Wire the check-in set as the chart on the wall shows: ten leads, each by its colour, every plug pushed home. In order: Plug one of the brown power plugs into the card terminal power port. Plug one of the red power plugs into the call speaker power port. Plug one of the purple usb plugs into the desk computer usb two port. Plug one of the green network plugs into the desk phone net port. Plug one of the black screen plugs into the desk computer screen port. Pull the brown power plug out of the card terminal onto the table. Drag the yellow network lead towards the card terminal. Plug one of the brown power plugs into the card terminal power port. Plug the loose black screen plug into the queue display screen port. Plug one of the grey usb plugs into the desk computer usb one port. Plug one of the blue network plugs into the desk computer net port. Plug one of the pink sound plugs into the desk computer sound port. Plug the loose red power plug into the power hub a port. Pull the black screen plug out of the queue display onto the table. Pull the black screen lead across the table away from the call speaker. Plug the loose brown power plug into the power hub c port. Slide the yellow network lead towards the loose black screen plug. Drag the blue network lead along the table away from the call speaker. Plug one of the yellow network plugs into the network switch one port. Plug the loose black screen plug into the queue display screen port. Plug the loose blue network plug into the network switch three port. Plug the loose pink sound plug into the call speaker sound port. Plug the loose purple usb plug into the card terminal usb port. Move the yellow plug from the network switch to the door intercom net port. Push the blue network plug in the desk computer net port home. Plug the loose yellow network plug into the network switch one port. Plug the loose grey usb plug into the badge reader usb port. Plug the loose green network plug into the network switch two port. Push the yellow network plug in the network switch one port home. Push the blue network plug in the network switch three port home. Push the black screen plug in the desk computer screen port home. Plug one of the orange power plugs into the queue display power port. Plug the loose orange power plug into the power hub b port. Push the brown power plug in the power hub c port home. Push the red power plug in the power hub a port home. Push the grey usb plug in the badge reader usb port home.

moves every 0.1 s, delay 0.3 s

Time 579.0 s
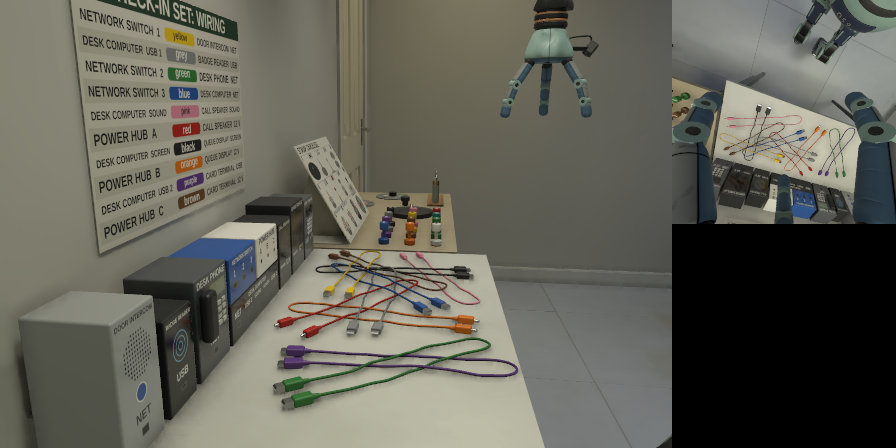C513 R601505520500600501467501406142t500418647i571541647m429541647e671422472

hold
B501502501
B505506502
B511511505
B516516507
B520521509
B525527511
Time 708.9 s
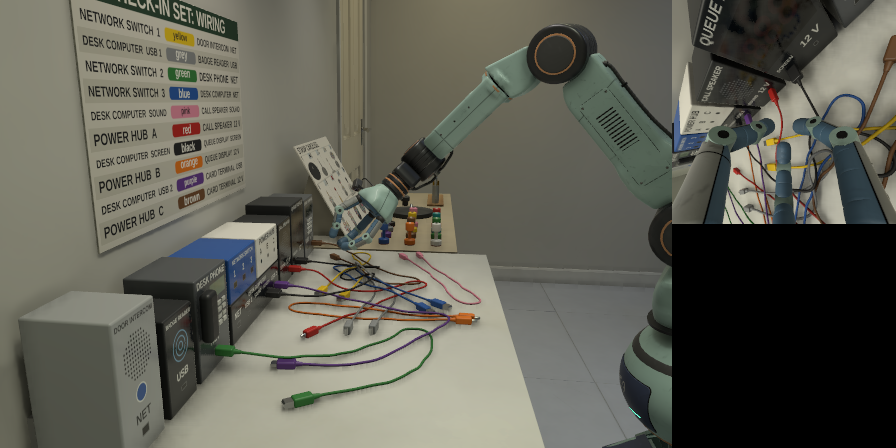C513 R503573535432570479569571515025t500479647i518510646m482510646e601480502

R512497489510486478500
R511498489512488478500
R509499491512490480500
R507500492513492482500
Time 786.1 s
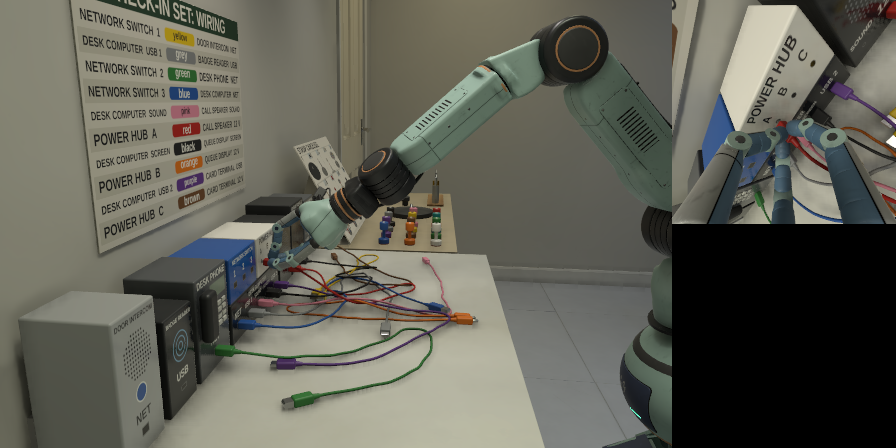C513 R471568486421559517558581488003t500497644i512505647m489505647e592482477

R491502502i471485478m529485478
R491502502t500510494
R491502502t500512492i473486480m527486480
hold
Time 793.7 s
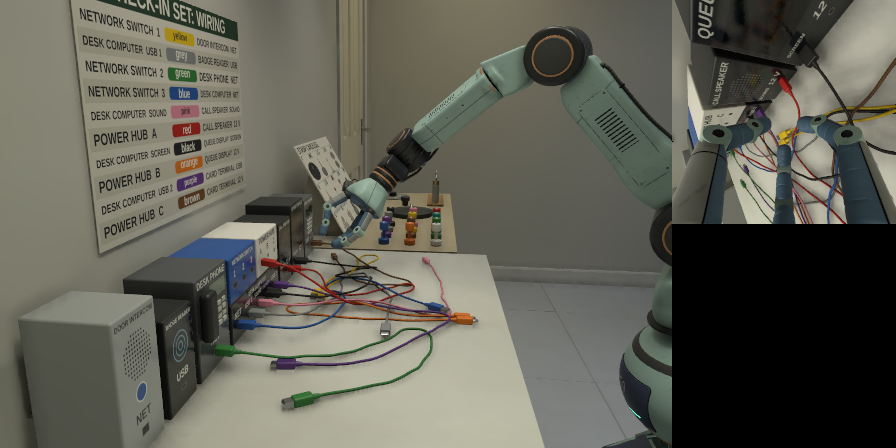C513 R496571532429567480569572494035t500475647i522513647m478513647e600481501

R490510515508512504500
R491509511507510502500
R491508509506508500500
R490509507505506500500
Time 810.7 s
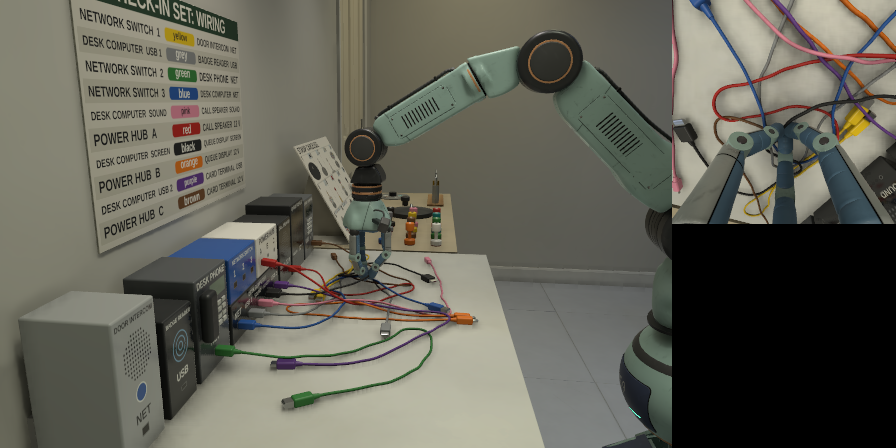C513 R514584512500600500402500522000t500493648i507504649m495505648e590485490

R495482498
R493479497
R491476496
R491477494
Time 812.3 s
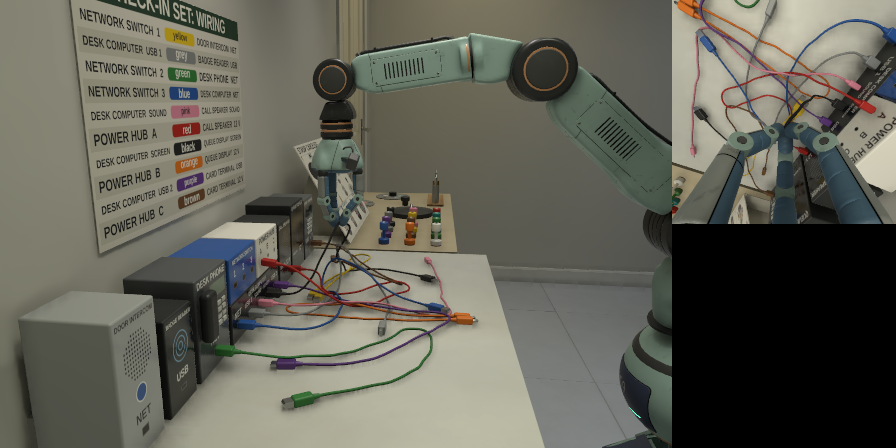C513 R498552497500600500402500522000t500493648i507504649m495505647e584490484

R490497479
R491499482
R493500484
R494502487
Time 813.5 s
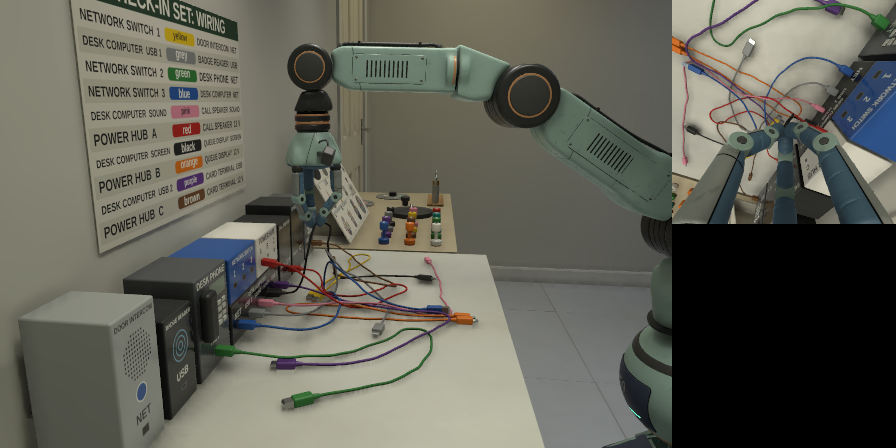C513 R490549480500600500402500522000t500493648i507504649m496505647e576499478

R512506518
R514509520
R516514520
R516517519
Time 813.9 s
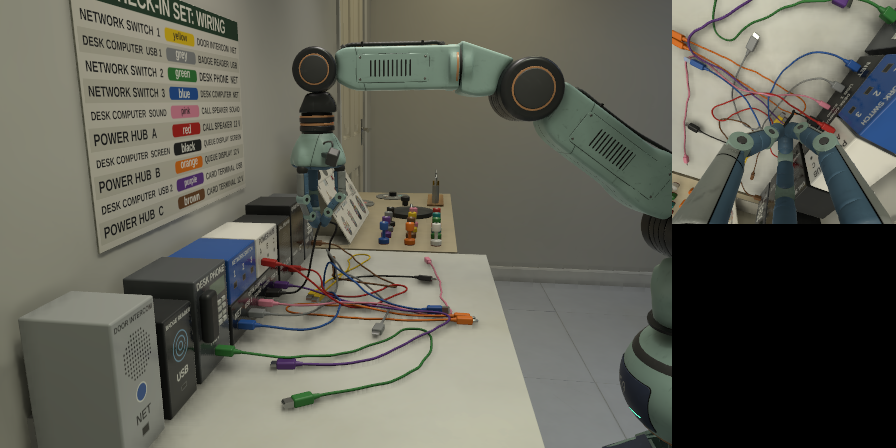C513 R493550485500600500402500522000t500493648i507504649m496505647e580494481

R516520518
R516522516
R515523514
R514525513
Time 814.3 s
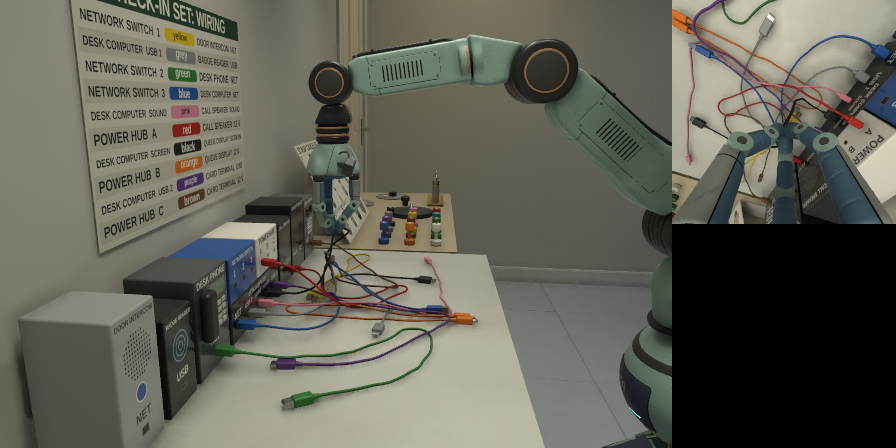C513 R500557494500600500402500522000t500493648i507504649m496505647e587488484

R513526511
R512525508
R511523506
R509521504
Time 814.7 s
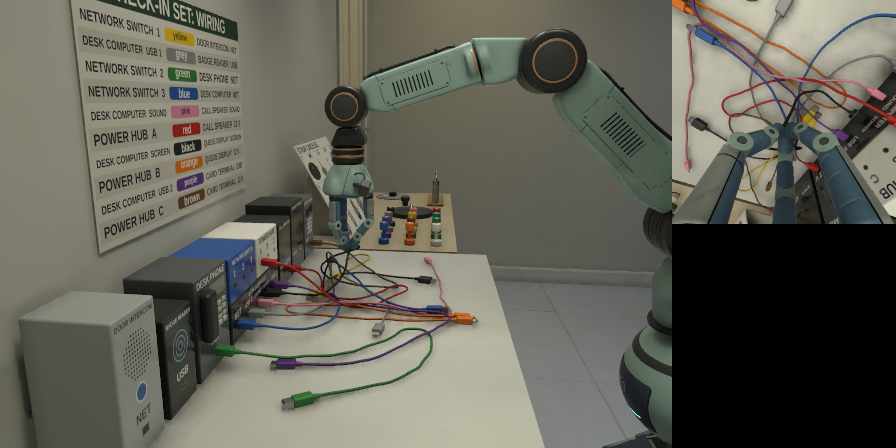C513 R506567500500600500402500522000t500493648i507504649m496505647e590485486

R507519503
R505516502
R504513501
hold
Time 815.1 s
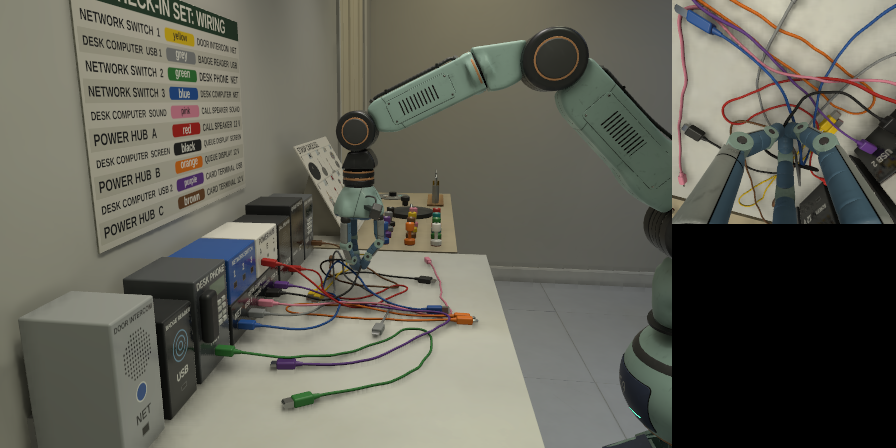C513 R511578503500600500402500522000t500493648i507504649m496505647e590484487

hold
R500500500
hold
hold
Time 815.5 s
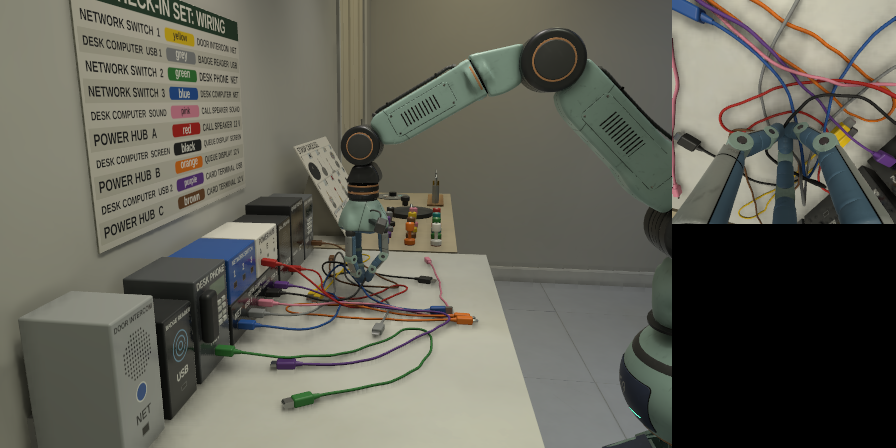C513 R512582503500600500402500522000t500493648i507504649m496505647e590485487

hold
R500503500t500511494i485491490m512491492
R499506500t500499497i497498495m500498496
R498505501t500488499i509505498m488505499
R496503501t500485500i513507499m485507500
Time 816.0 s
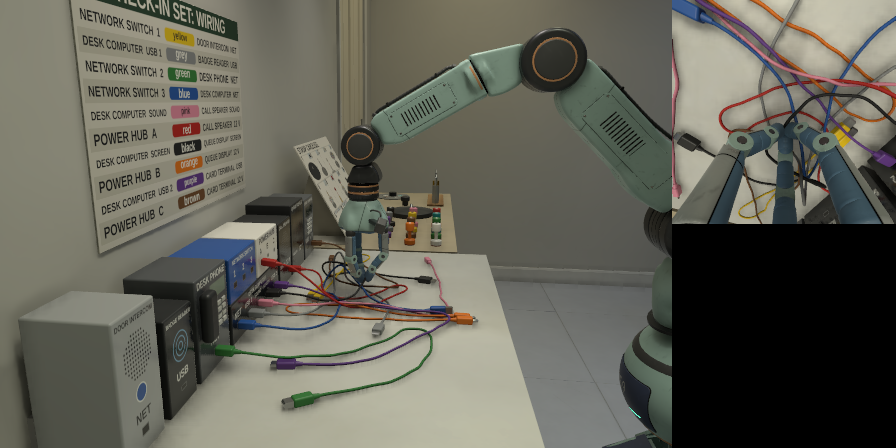C513 R512582503500600500402500522000t500493648i507504649m496505647e590485487

R495501501t500486500i514508500m484507501
R494498501t500493500i508505501m491504501
R495492501t500499500i503502500m497501500
R495486501t500501500
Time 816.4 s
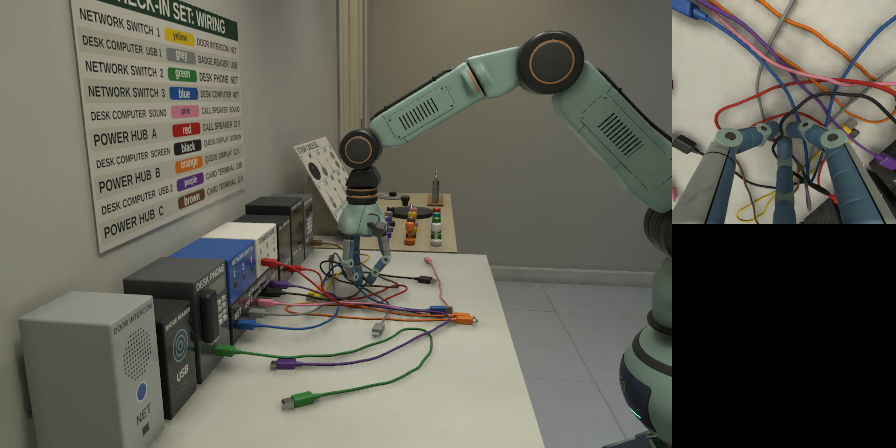C513 R511584503500600500402500522021t500480647i515508646m485509646e588486487

R495480501i499500500
R495477501500498500500m501500500
R496482502500489500500
R497489503500480500500
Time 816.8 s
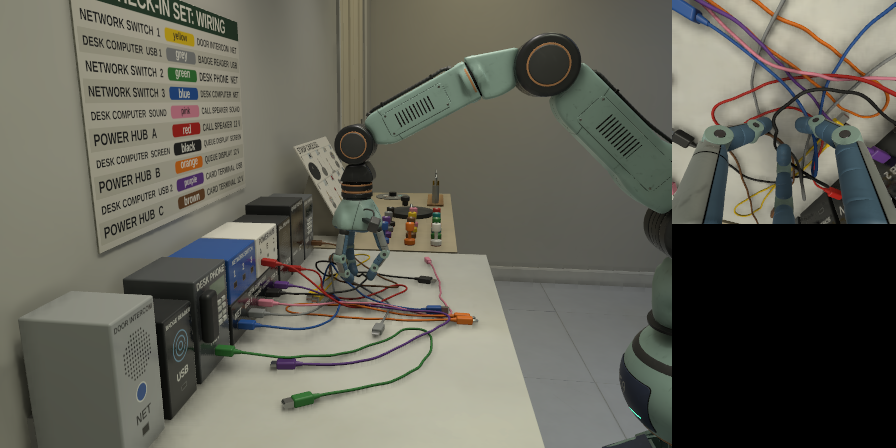C513 R508579504500600500402500522032t500476647i520511647m479512647e588486487

R496491505500476500500
R495491507500476500500
R494491511500476500500
R492492514500475500500
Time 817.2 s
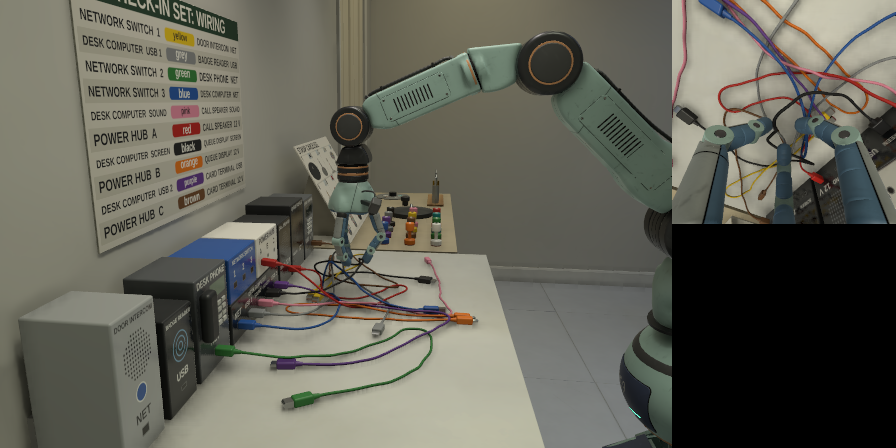C513 R507572505500600500400500501031t500476647i520511647m480512647e589486488

R491493516500475500500
R490495518500475500500
R490496519500476500500
R490498518500475500500
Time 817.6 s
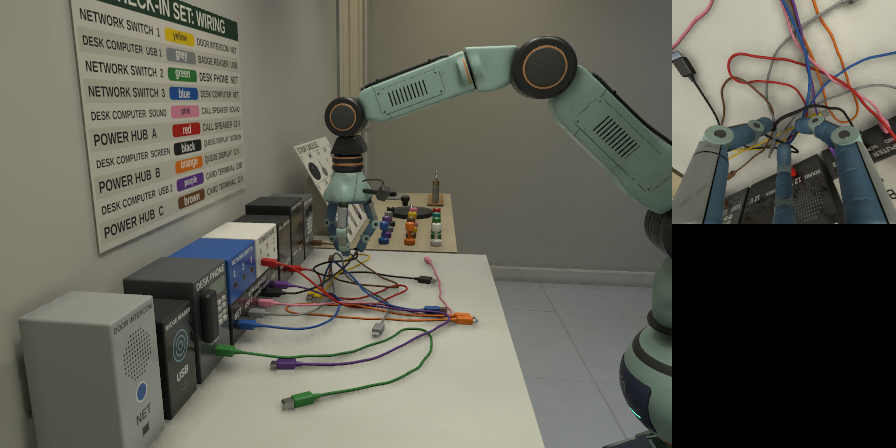C513 R503568511500600500409500460031t500477647i520511647m480512647e586489490

R491499517500475500500
R492500515500476500500
R493501513500475501500
R495503511500475501500
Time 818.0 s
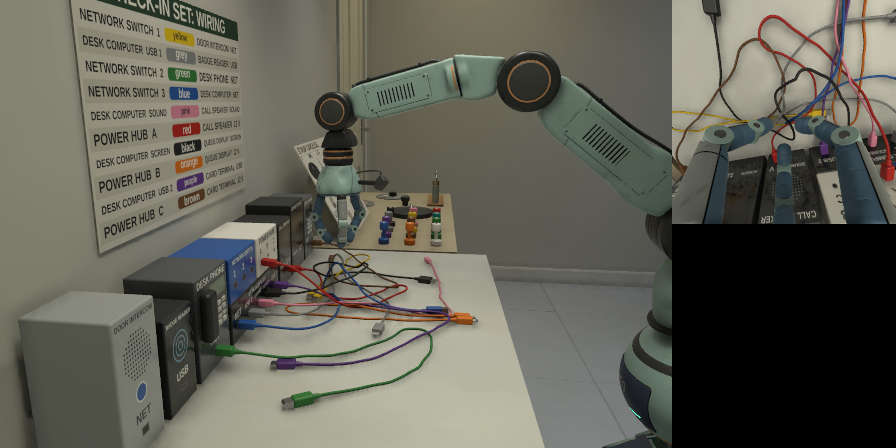C513 R499567519500600500430500429031t500477647i520511647m480512647e582495494

R496503509500475500500
R497504507500477500500
R498502504500486500500
hold
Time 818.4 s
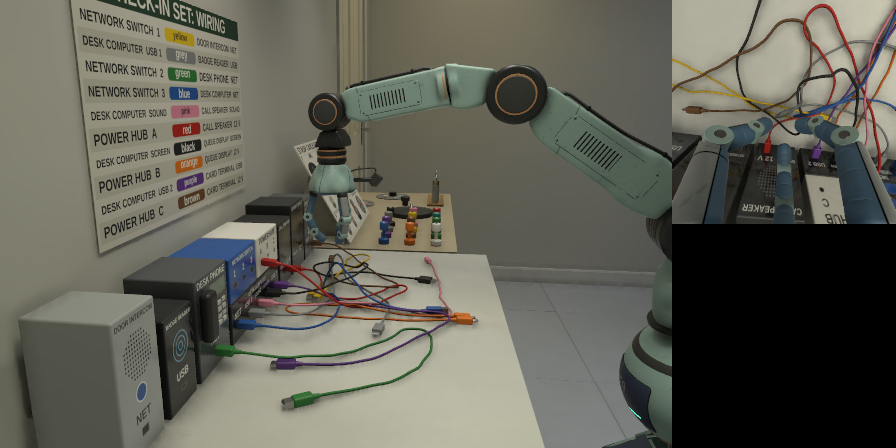C513 R497567524500600500457500410031t500477647i520511647m480512647e579499497

R500500500
hold
R500500500500502500500t500505500i496497500m504497500
R499500499501511500500
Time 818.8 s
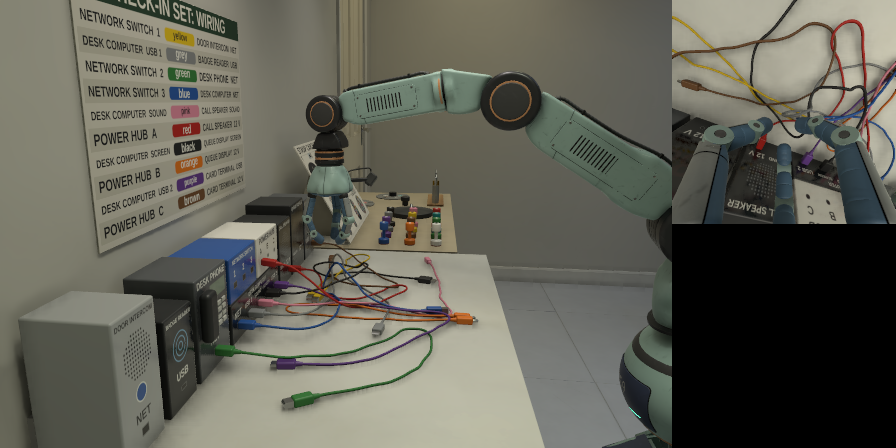C513 R496568525500600500474500404031t500477647i520511647m480512647e578500497

R497500499501521500500t500503500i498499500m502499500
R496500498500525500500t500504499i495497498m505497498
R496501498500526500500t500501500i499500500m501500500
R495500498500526500500t500504498i495497498m505497498
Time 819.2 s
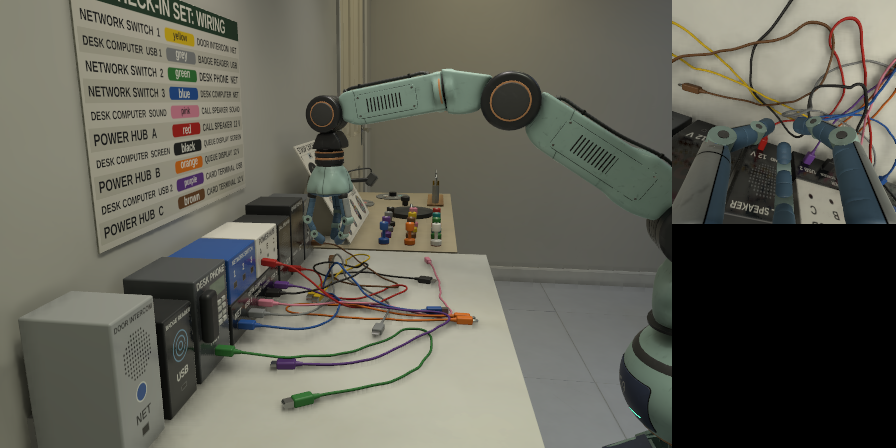C513 R496568525500600501463501407023t500481647i517509647m483510647e578501497

R494500498500526500500t500500501i501501501m500500501
R494501498500525500500t500499501
R494501498500525500500i502501501
R494500498500525500500
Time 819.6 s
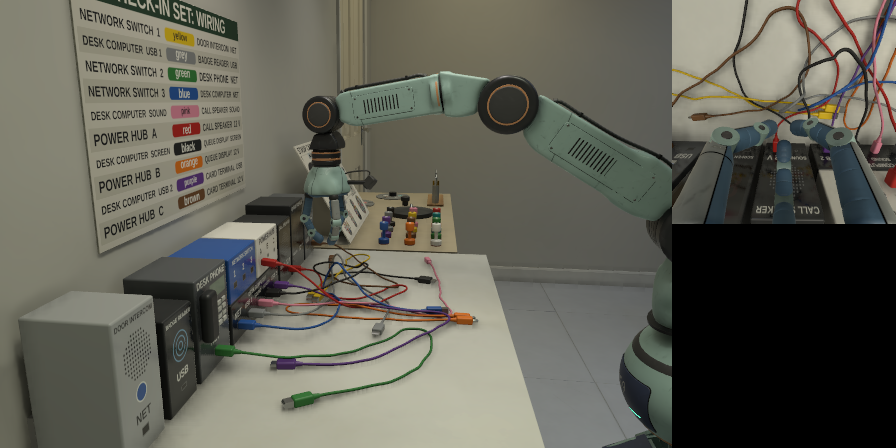C513 R494568524500600500430500429016t500484646i513508646m486508646e576503497

R494500498500526500500
R493501497500526500500
R492501497500526500500
R492502497500526500500
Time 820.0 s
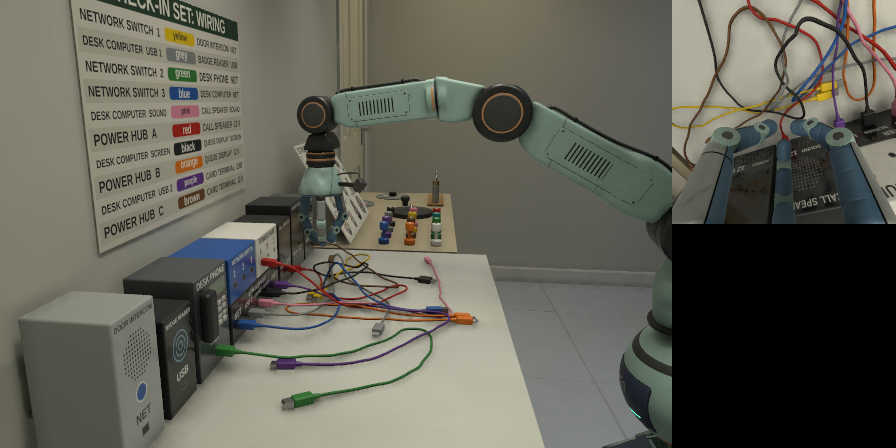C513 R491568523500600500408500461019t500482647i515509647m485508647e574507497

R493503498500525500500
R495503498501525500500
R496505498501524500500
R498513499500515500500
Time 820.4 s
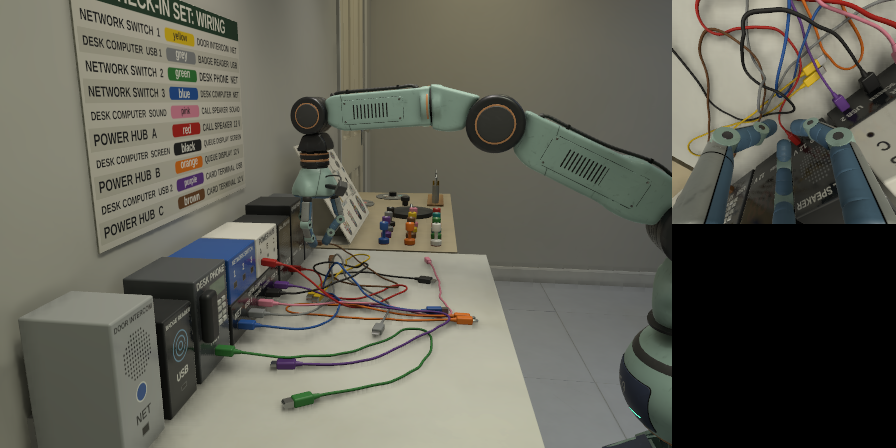C513 R488569522500600500400500499019t500482647i515508647m485508647e571512497

R499521500
R500522500
R500521500
R500517500
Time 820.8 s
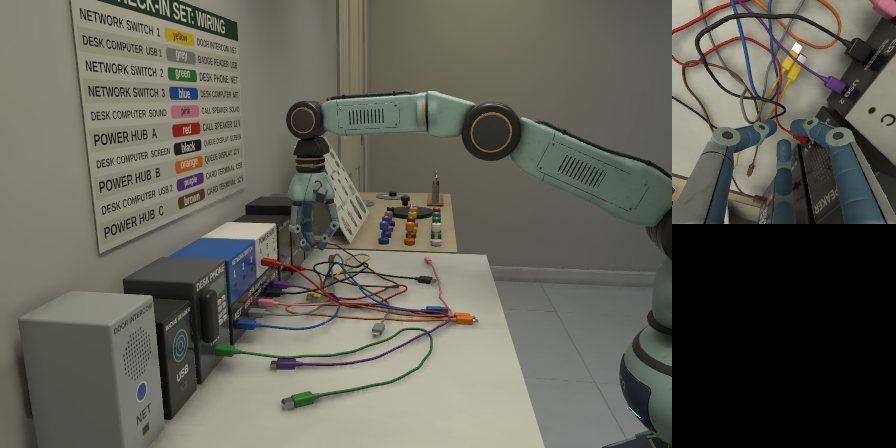C513 R487573521500600500404500527019t500482647i515508647m485508647e570514497

R500514500
R500509500
R500505500t500506500i496498500m505497500
R500502500
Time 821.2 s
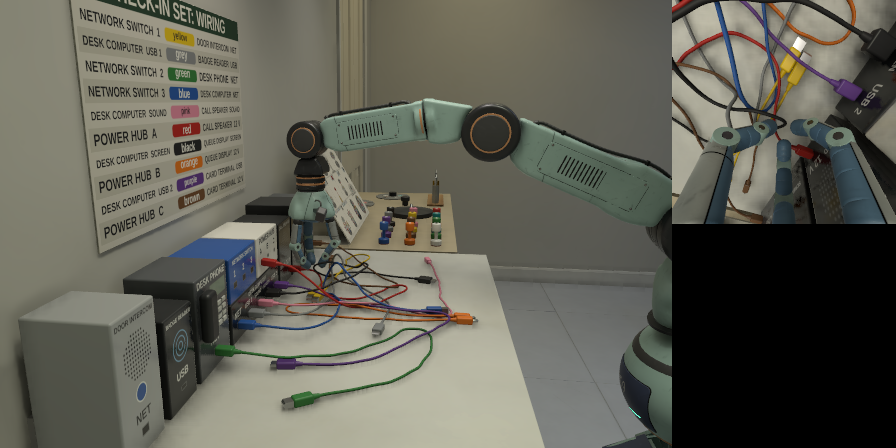C513 R486582521500600500404500527019t500482647i515508647m485508647e570514497

Rt500506500i495498500m505497500
Rt500506500i495497500m505497500
Rt500506500i495497500m505497500
Rt500506499i495497499m505497499
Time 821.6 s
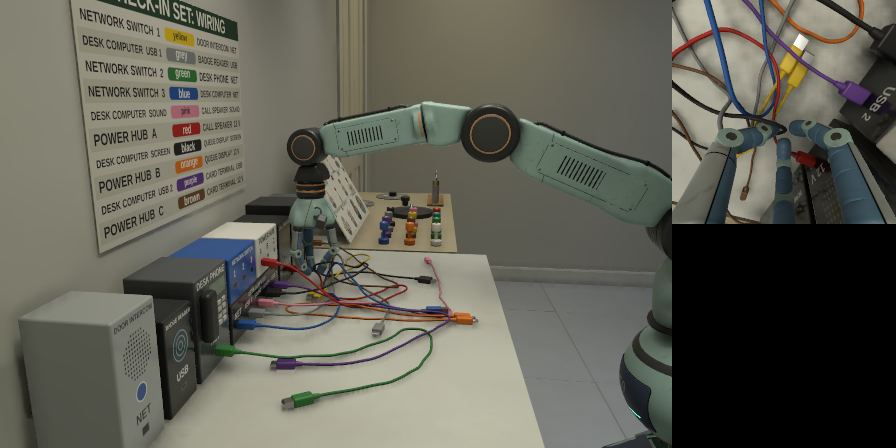C513 R486584521500600500404500526011t500487647i512507647m489506647e570514497

Rt500508499i494497500m507496499
Rt500505498i496498499
Rt500503498i498499499m508495498
Rt500509496i492495496m509494495
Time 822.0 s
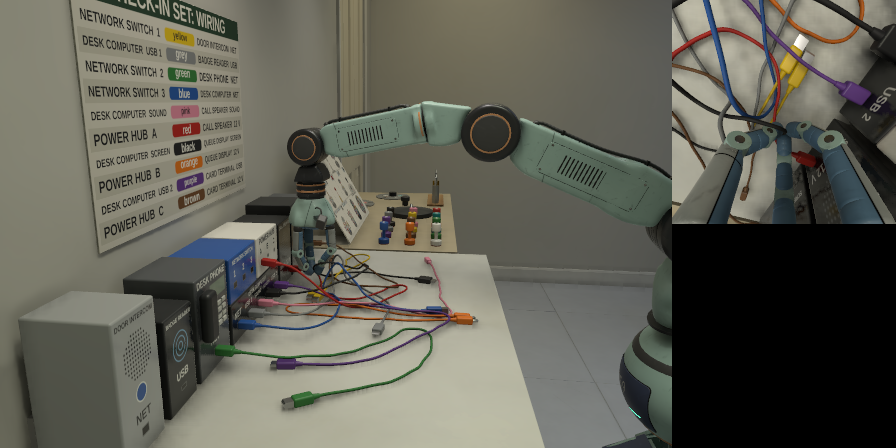C513 R486584521500600500404500526004t500491648i509505648m492505648e570514497

Rt500514494i487492493m513492491
Rt500517492i484490490m517490488
hold
R501500500
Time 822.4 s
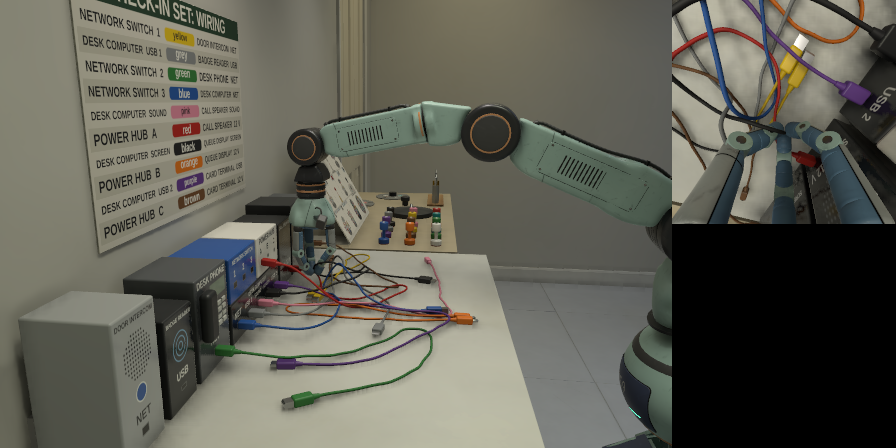C513 R487584521500600500404500526002t500492649i508505648m493505649e570514497

hold
R501500500
hold
hold
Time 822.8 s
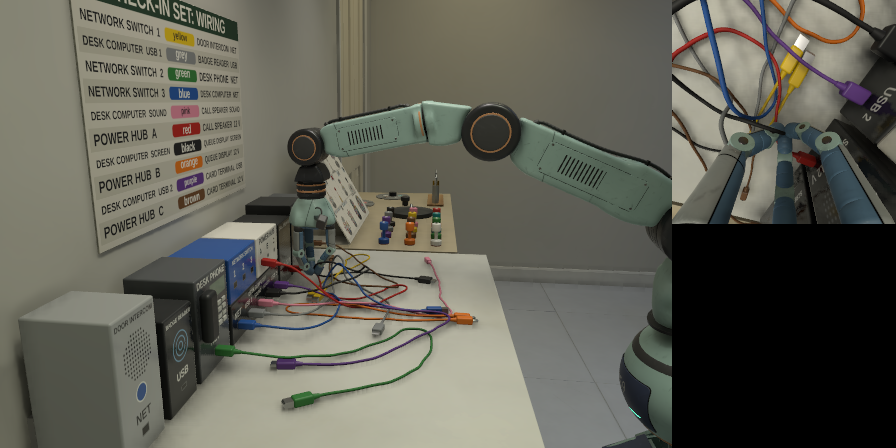C513 R487584521500600500404500526001t500492649i508505648m493505649e570514497

R501500500
R501495500
R502490500
R503486501
R504483502
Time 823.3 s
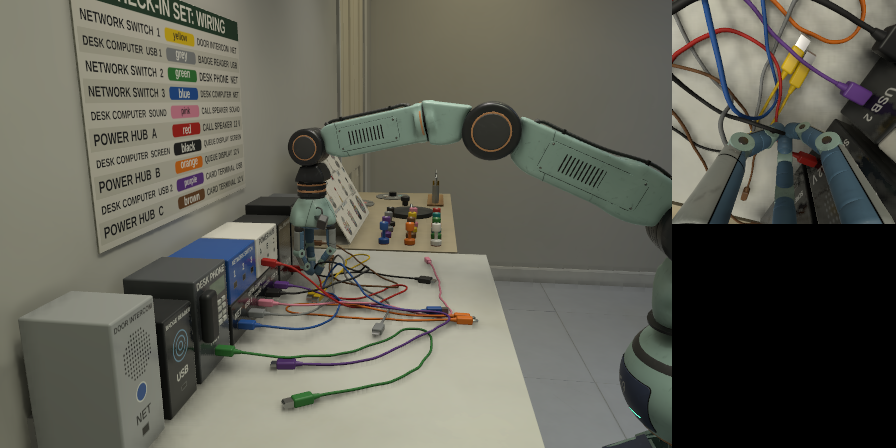C513 R487584521500600500404500526001t500492649i508505648m493505649e570513497

R506479502
R508477503
R508477504
R508478504
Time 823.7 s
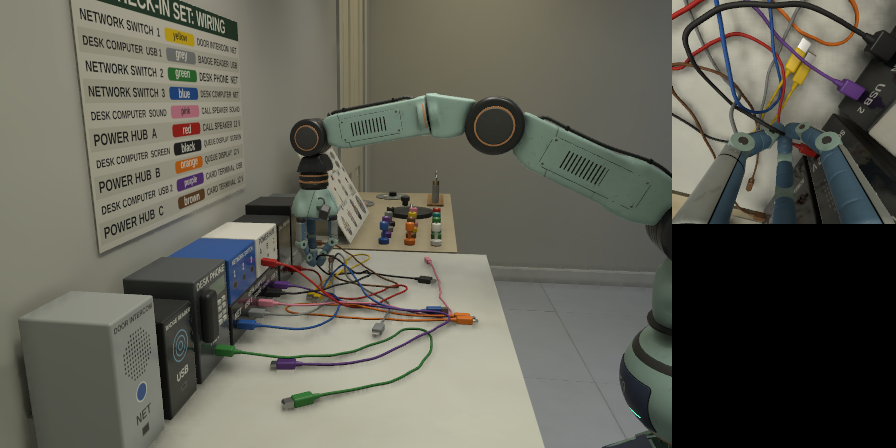C513 R489577522500600500404500526001t500493649i507505648m493505649e572509497

R508478504
R508479504
R507481503
R505484503
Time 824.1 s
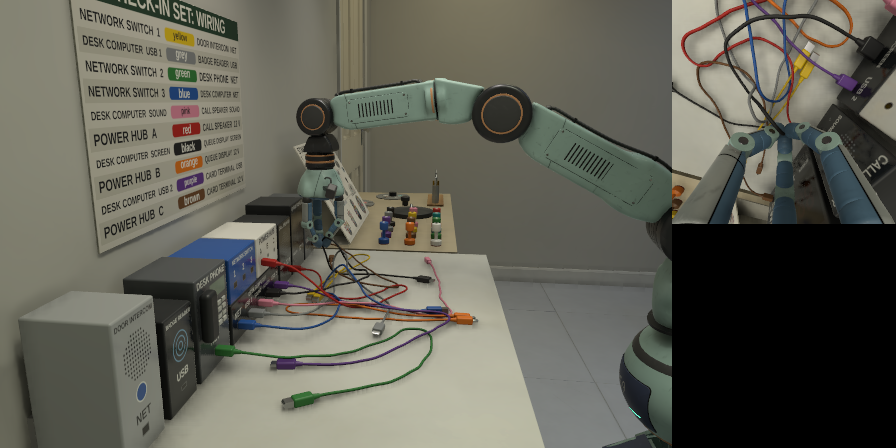C513 R493566524500600500404500526001t500493649i507505648m493505649e576504497

R503487502
R502490501
R502494501
hold
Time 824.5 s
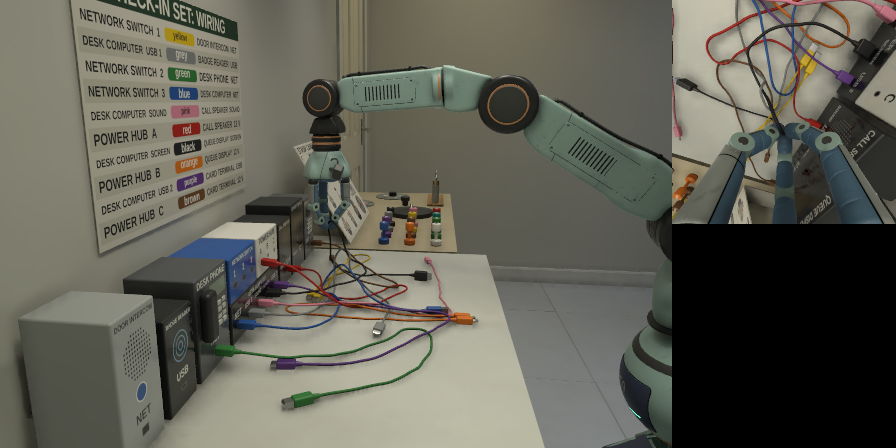C513 R495559525500600500404500527001t500493649i507505648m493505649e577502498

hold
hold
hold
R500496499501500504500
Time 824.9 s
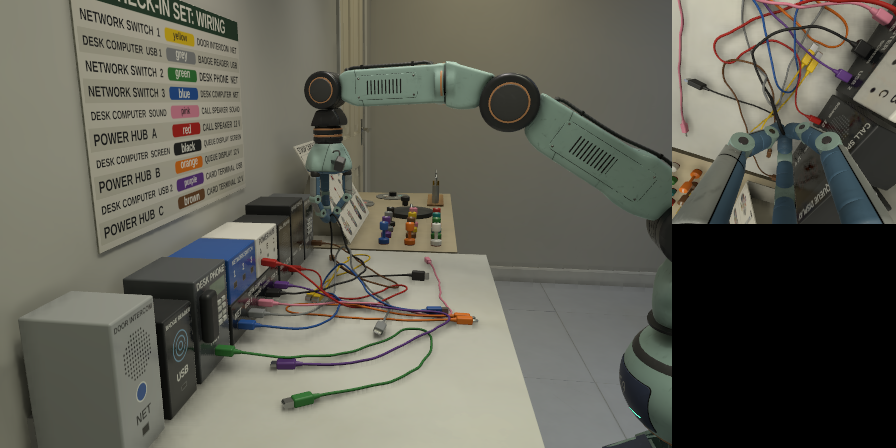C513 R496557525500600500404500526001t500493649i507505648m493505649e578501498

R501492499502501508500
R504487498502501509500
R503485498502500509500
R502483497503500509500
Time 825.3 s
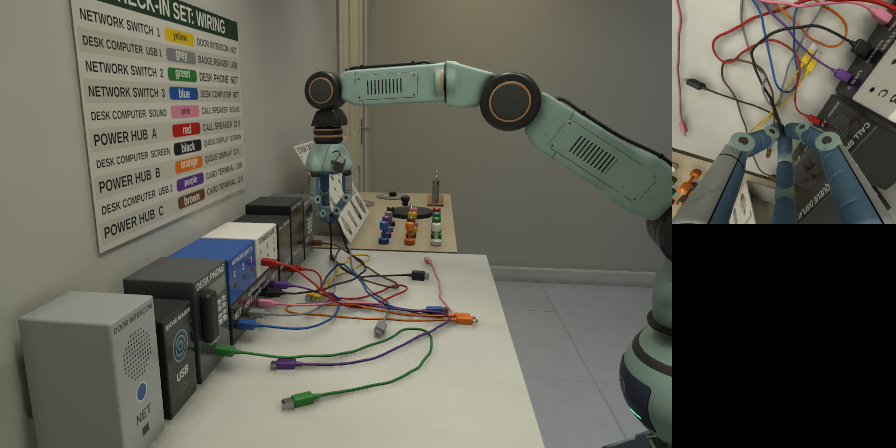C513 R495556525496600501404496527001t500493649i507505648m493505649e581496496

R503481496503500509500
R503480494502500508500
R503480494502500508500
R502481493503500509500
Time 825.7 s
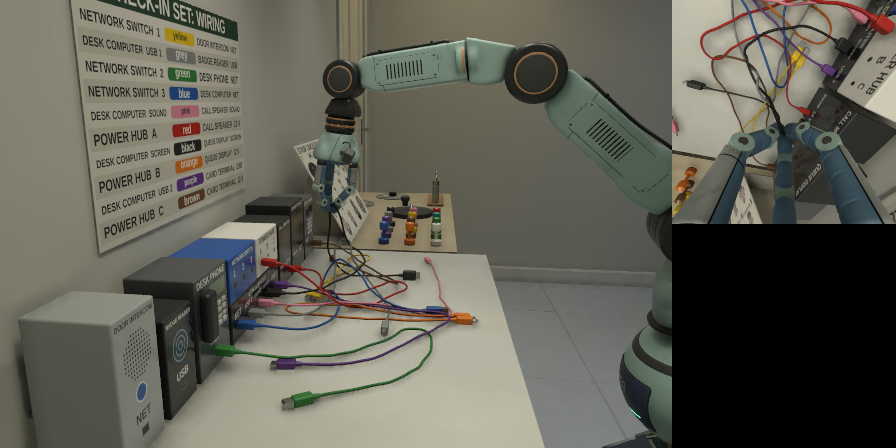C513 R496549524483598505405482527001t500493649i507505648m493505649e591485493

R502481492503500509500
R502482492502500509500
R502483493502500509500
R503485494502500508500
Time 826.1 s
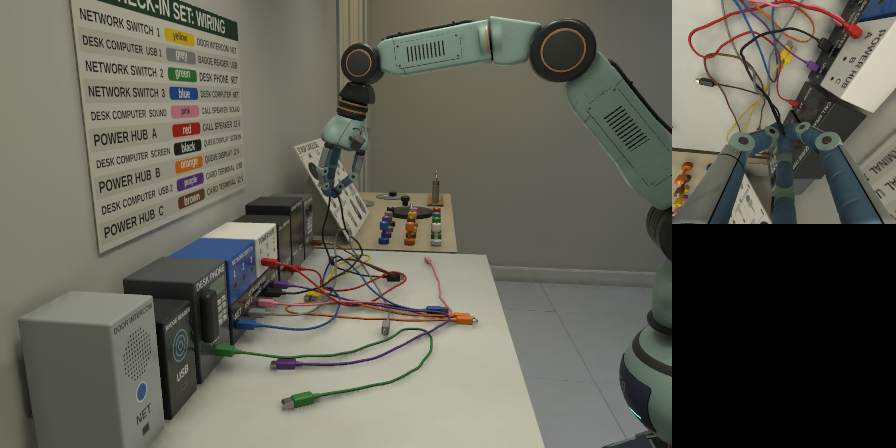C513 R497541521470595509409469526001t500493649i507505648m493505649e600478489

R502488494502500508500
R502490495502500509500
R502492496502500508500
R501495498502500505500
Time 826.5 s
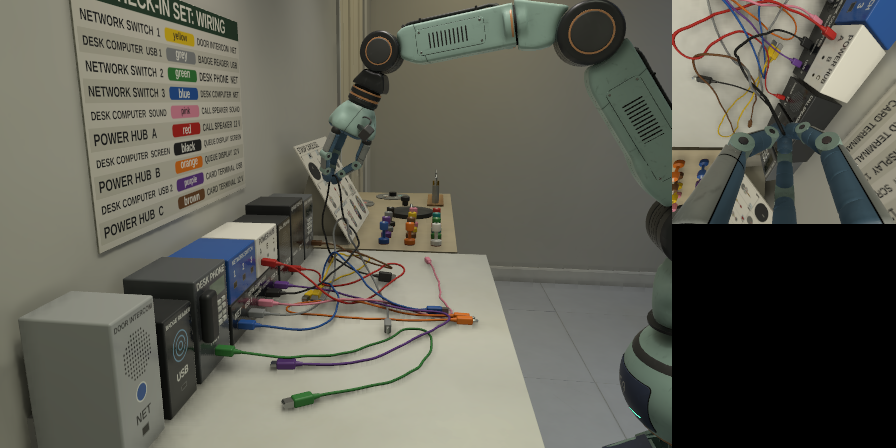C513 R497533518458590512413456524001t500493649i507505648m493505649e608472486

hold
hold
hold
R500496499500500502500
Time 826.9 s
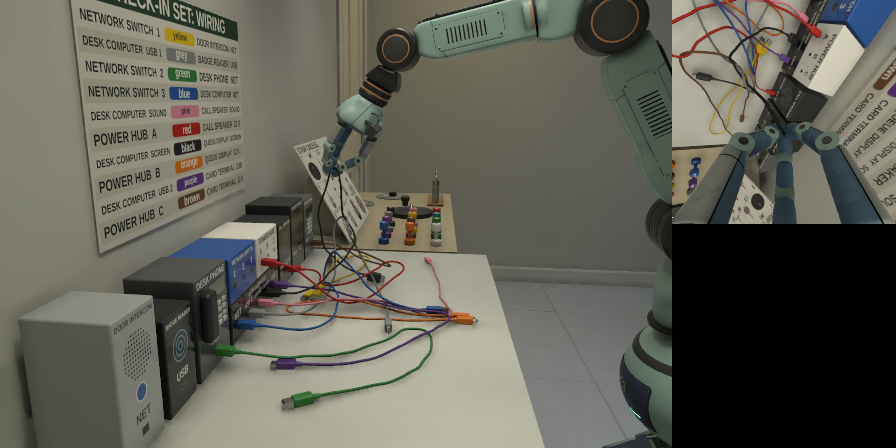C513 R498531517450585515418448523001t500493649i507505648m493505649e612470484

R498492499501500504500
R497488498501500505500
R496487497501500505500
R495485495501500505500
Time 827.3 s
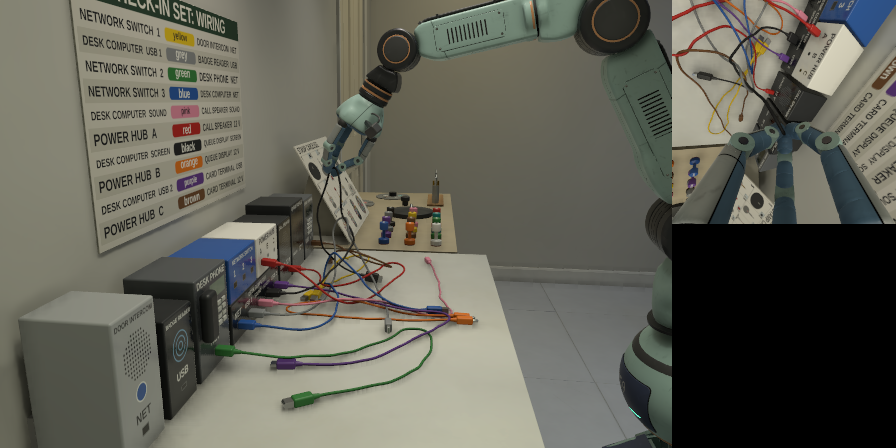C513 R497529517448584515419446523001t500493649i507505648m493505649e614469484

R495483494502500505500
R494482493502500505500
R494483491501500505500
R494483491501500505500
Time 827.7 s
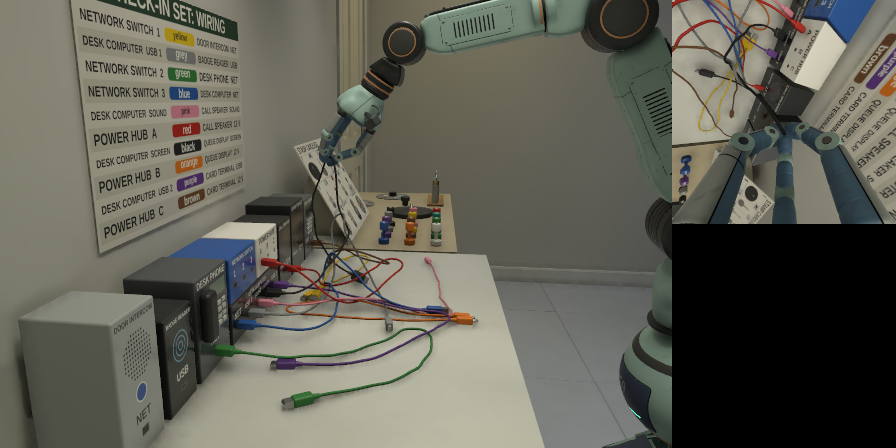C513 R495523515442580516423440522001t500493649i507505648m493505649e616468483

R494483491501500505500
R494483490501499505500
R495485490501499505500
R496487491501500505500
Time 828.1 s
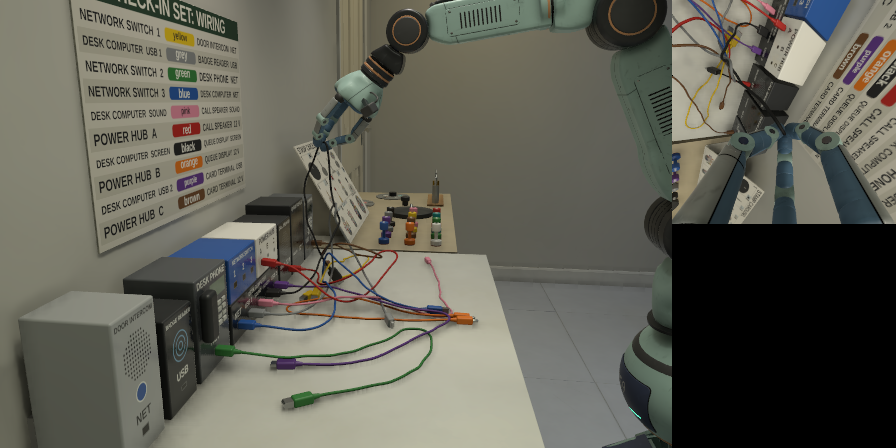C513 R493516512436575518428434520001t500493649i507505648m493505649e618468481

R497489492501500505500
R497492494501500504500
R498493495502500504500
R499496497501500503500
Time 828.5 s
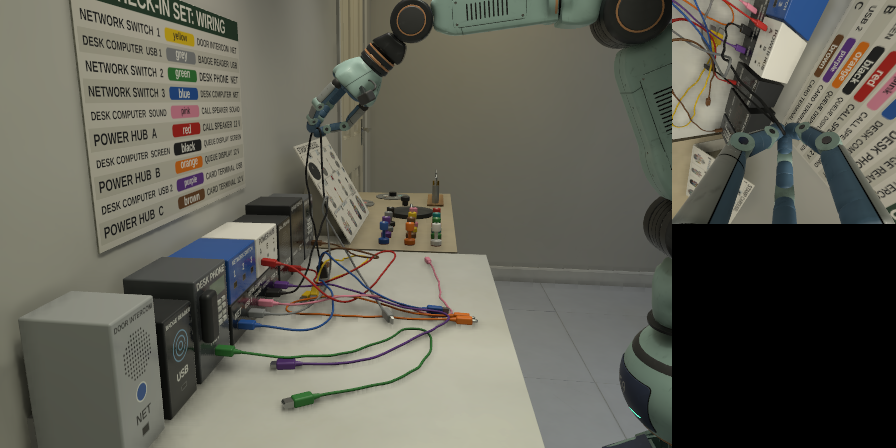C513 R490509507430569519434428519001t500493649i507505648m493505649e620467481

R500498499
hold
hold
hold
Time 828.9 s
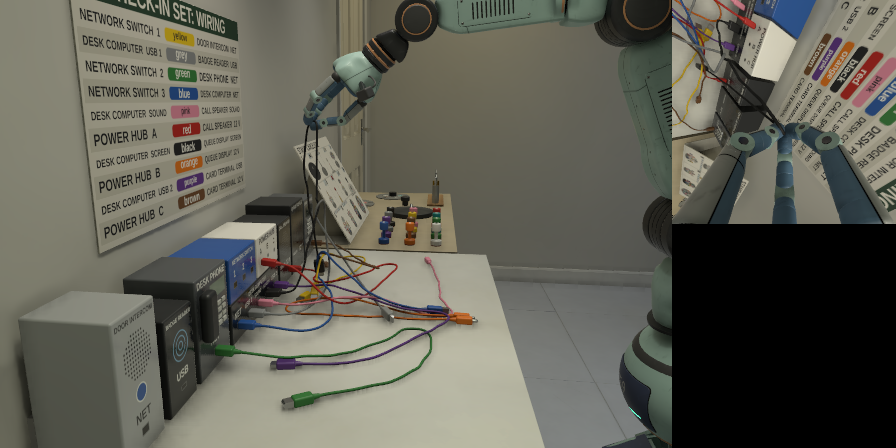C513 R489507506427566520437425517001t500493649i507505648m493505649e621466480

hold
hold
R498500501
R494500503
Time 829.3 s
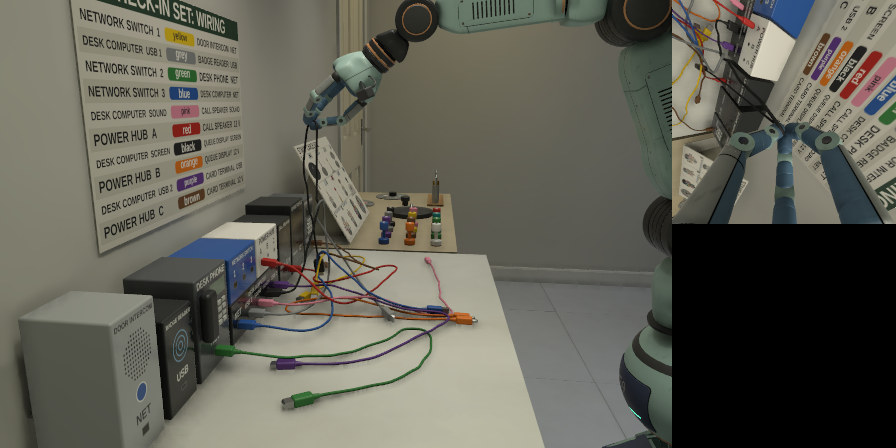C513 R489507506427566520437425518001t500493649i507505648m493505649e621466480

R491500506
R490500507
R490500508
R490499510
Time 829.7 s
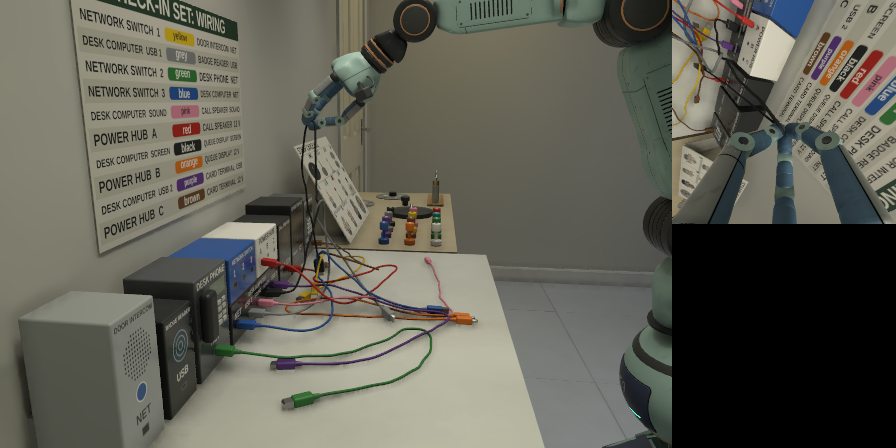C513 R487507507428566520437425518001t500493649i507505648m493505649e618467481

R491499510
R492499509
R494499507
R496499506
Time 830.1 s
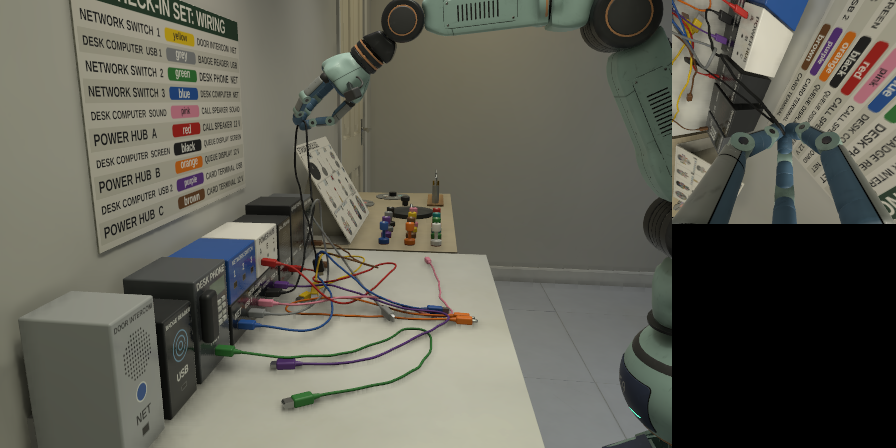C513 R483507511428566520436425518001t500493649i507505648m493505649e613469482

R498499504
hold
hold
hold
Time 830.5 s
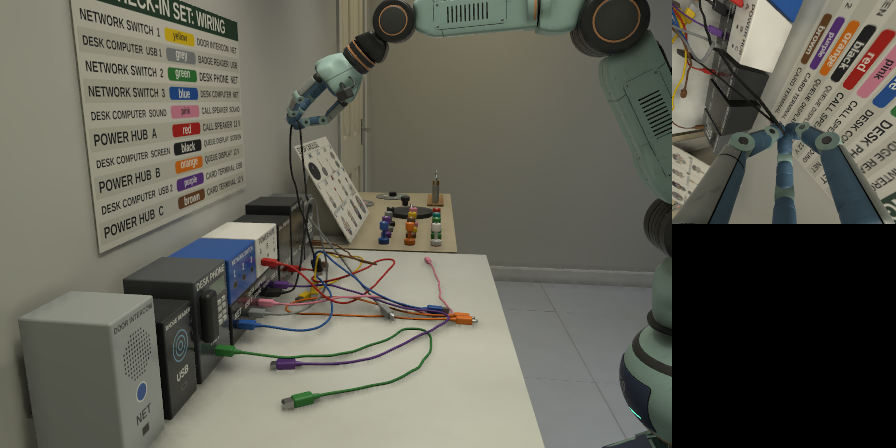C513 R481507514428566520436425518001t500493649i507505648m493505649e611471483

R499498497
R498497494
R498497492
R498496491
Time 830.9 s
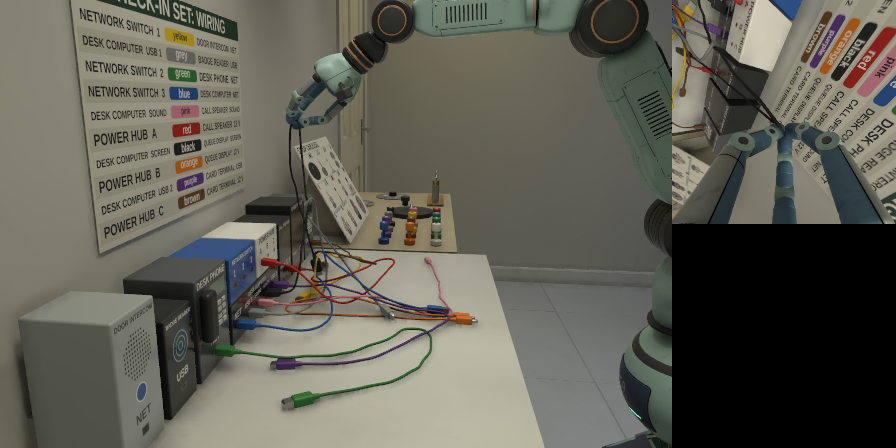C513 R481507514428566520436425518001t500493649i507505648m493505649e611471483

R497495489
R496495487
R496494486
R497495486
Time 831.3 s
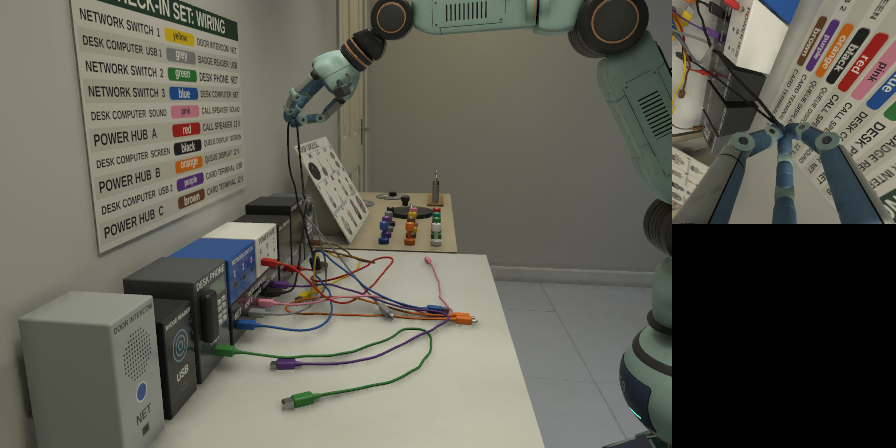C513 R479505510428566520437425518001t500493649i507505648m493505649e610471482

R497495486
R497495487
R498496489
R499497490
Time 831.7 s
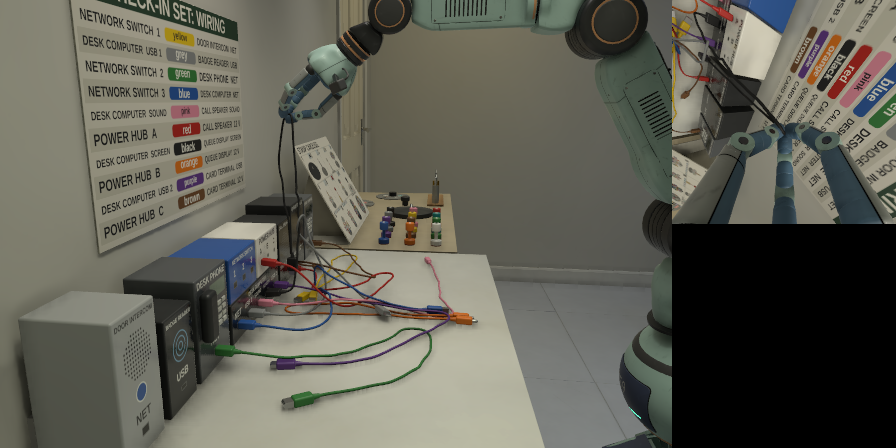C513 R478503504428566520436425518001t500493649i507505648m493505649e609471481

R499498492
R499498494
hold
hold
